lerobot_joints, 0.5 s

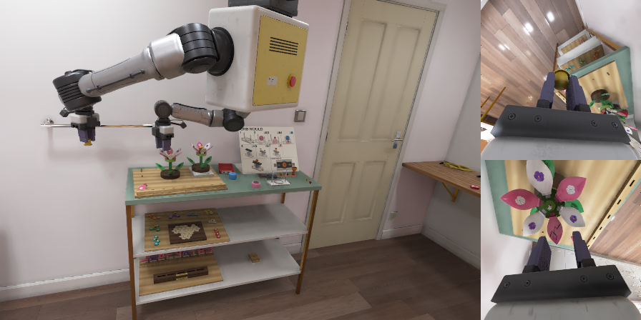R joints 41 5 -61 83 38 -100 -28, 479 29 901, 0 0 -100, -100 4 0, 40. L joints 63 35 -72 65 69 -82 45, 628 297 945, 0 0 -100, 28 -96 0, 22. Torso joints 775. Base. Camera -567 759 1280, 59 -74 -32, -76 -64 8
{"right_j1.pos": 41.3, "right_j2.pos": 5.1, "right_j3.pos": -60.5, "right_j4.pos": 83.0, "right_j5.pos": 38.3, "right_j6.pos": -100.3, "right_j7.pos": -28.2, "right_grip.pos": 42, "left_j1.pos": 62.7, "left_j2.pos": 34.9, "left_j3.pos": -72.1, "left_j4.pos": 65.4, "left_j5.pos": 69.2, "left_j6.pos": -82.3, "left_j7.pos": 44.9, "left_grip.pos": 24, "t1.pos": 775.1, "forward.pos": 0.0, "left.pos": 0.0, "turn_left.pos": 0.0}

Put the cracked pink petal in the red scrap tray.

{"right_j1.pos": 40.8, "right_j2.pos": 2.9, "right_j3.pos": -61.7, "right_j4.pos": 75.1, "right_j5.pos": 36.6, "right_j6.pos": -94.0, "right_j7.pos": -30.9, "right_grip.pos": 38, "left_j1.pos": 62.7, "left_j2.pos": 34.9, "left_j3.pos": -72.1, "left_j4.pos": 65.4, "left_j5.pos": 69.3, "left_j6.pos": -82.3, "left_j7.pos": 44.4, "left_grip.pos": 0, "t1.pos": 775.1, "forward.pos": 0.0, "left.pos": 0.0, "turn_left.pos": 0.0}
